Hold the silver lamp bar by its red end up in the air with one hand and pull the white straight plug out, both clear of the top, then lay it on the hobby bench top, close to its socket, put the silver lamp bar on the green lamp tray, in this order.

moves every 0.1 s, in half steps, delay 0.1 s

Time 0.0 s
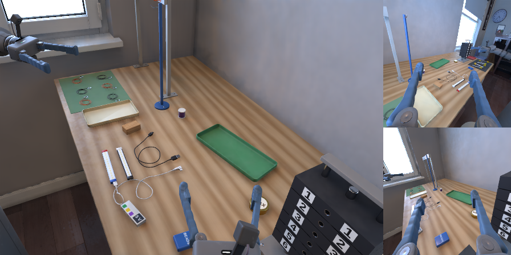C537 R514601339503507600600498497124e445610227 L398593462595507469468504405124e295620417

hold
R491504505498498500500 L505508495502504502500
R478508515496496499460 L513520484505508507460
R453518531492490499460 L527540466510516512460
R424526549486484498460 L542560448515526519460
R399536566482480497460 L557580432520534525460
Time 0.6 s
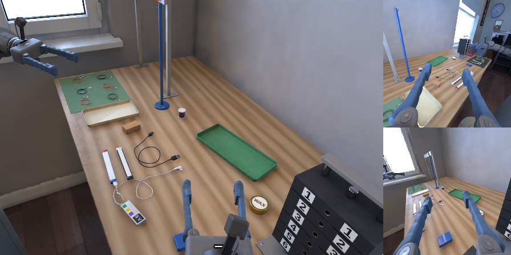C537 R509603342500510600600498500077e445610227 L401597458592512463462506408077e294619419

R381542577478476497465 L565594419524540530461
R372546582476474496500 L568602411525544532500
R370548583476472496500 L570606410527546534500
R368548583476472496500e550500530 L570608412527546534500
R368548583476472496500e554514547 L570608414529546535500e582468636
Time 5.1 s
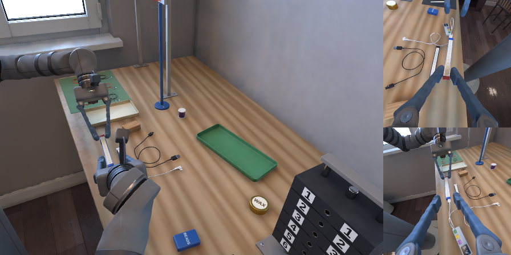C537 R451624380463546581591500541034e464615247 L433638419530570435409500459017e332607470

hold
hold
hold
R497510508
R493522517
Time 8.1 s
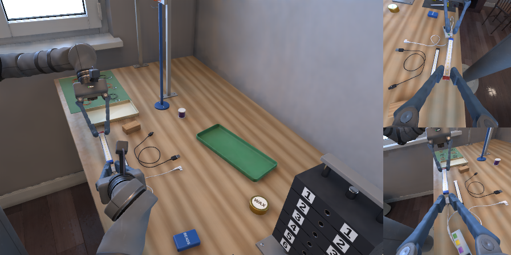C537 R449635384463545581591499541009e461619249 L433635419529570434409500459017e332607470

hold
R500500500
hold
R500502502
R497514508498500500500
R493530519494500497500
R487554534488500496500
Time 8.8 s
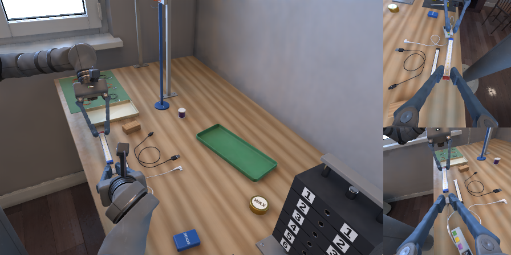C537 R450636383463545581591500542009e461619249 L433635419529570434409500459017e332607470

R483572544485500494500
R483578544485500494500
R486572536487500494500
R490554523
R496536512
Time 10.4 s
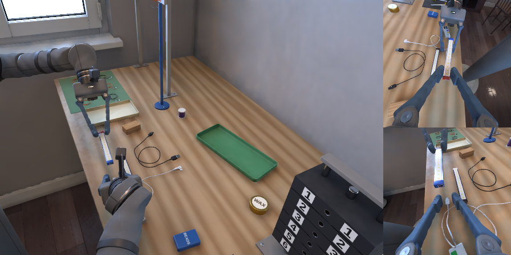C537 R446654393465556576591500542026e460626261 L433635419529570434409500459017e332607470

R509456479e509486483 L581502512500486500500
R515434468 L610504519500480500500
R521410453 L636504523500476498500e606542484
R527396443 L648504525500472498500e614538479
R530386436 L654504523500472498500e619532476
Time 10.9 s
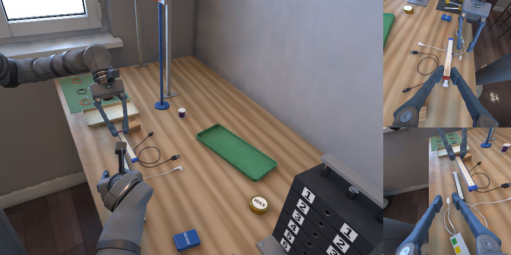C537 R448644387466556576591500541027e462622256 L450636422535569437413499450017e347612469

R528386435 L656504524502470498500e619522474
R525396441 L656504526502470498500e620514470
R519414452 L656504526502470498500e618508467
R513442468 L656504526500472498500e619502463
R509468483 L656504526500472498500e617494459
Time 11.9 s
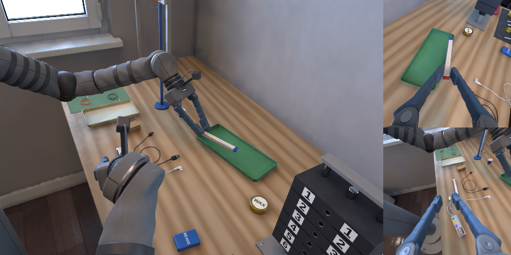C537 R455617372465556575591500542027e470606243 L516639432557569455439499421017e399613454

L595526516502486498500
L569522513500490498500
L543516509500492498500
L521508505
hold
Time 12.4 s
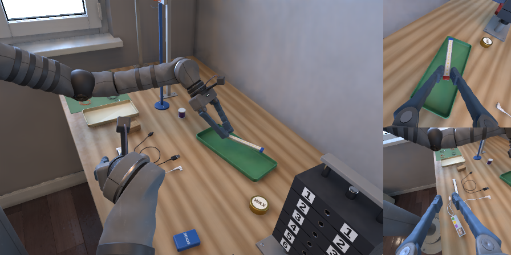C537 R455617372465556576591500542027e470606243 L535643435561569461446500416017e414607446

hold
hold
hold
L496512501
L494522501
L490538502500500502500
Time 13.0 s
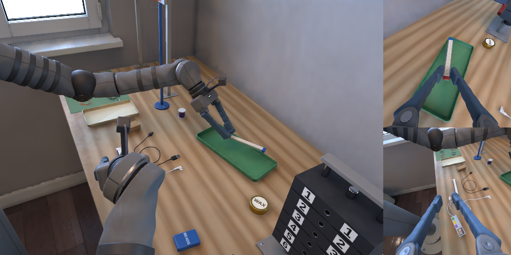C537 R455617372465556576591500542027e470606243 L536644435562569462447500415017e414607446

L488544500
L490544500
L494534499
L500520500
L500512500500500500512
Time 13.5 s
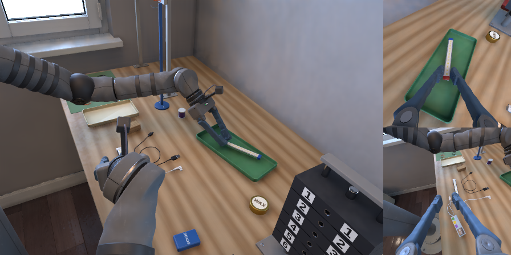C537 R455617372465556576591500542027e470606243 L534652436561569462447500415017e412610445

hold
hold
hold
hold
hold
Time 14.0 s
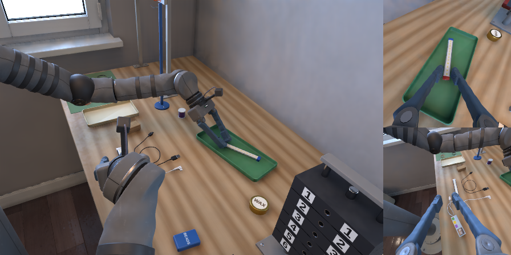C537 R455617372465556576591500542027e470606243 L534654436561569462447500415028e413610444

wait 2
L500490500e503500496
L496476499500500500521
L484448496
L469428493
L445408488
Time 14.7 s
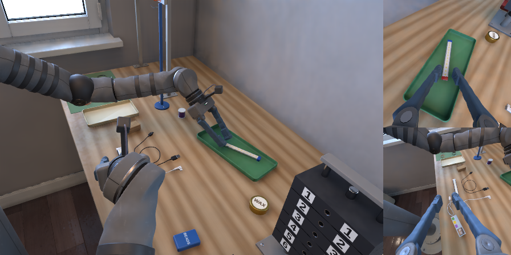C537 R455617372465555576591500542027e470606243 L533650435561569462447500415029e412611445

L430398483e446506546
L426404483
L436420484
L457446489
L477470494
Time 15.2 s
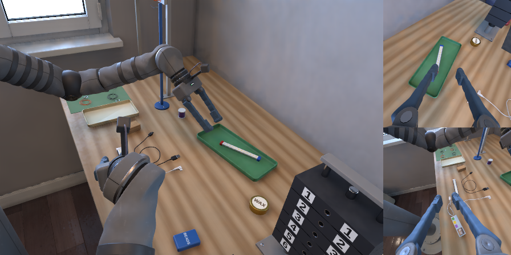C537 R455617372465555576591500542027e470606243 L520630433562569463448501415050e401612454

L490488498
hold
hold
hold
hold
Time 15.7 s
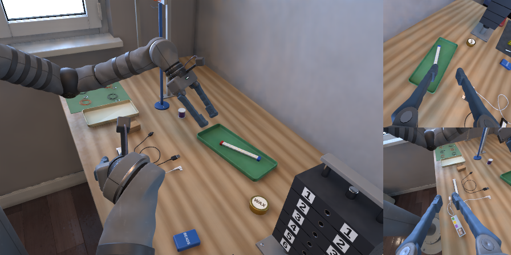C537 R455617372465556576591500542027e470606243 L517626432561569462447500415050e399611456

hold
hold
hold
hold
hold
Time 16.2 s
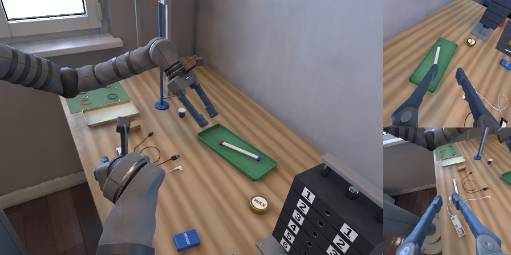C537 R455617372465556576591500542027e470606243 L517626432561569462447500415050e399611456

hold
hold
hold
hold
hold
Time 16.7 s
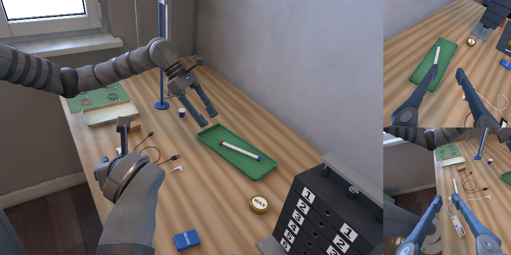C537 R455617372465556576591500542027e470606243 L517626432561569462447500415050e399611456

done
